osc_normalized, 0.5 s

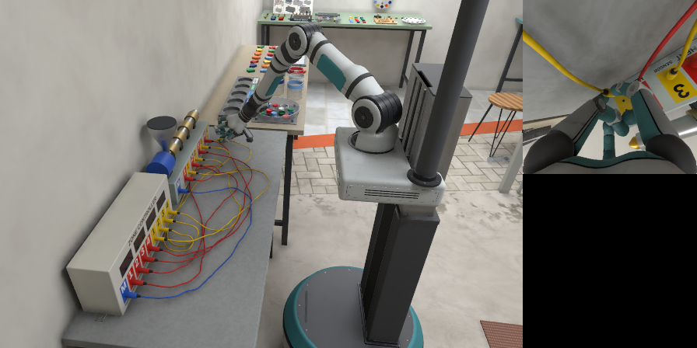R 639 -409 32, 68 1 -74, 74 1 68, 38, tips 0 28 100, 12 -1 145, 15 20 106, -17 21 107, -11 0 144. Base. Camera 290 1096 872, 9 -82 -56, -99 -11 0

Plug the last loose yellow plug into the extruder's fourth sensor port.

[0.120, -0.002, 0.078, -0.011, 0.004, 0.036, 0.52, 0.000, 0.000, 0.000, 0.000, 0.000, 0.000, 0.000, 0.000, 0.000, 0.000, 0.000, 0.000, 0.000, 0.000, 0.000, 0.000, 0.000, 0.000]
